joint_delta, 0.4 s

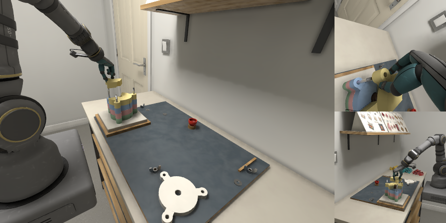R joints -37 7 21 110 -40 39 51, 352 344 213, 7 -10 -99, 87 50 0, 8, tips 13 24 104, 13 52 105, 6 37 53. Torso joints 571. Base. Camera 169 -379 409, 53 72 -45, 82 -57 5

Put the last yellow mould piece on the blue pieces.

R496498502507497501509493t502530487i506471485m500500500 B500500500
